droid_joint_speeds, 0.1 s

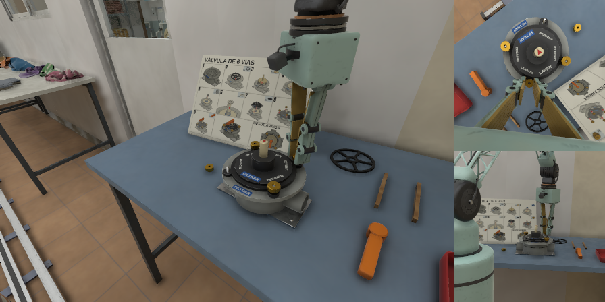R joints 27 40 106 0 34 -168, 699 -344 125, 0 0 -100, 64 77 0, 22. Torso joints 157. Base. Camera 276 -490 406, 64 55 -54, 62 -78 -6

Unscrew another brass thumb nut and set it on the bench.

[0.00, 0.01, -0.01, 0.00, 0.01, 0.00, 0.80, 0.000, 0.000, 0.000, 0.00]
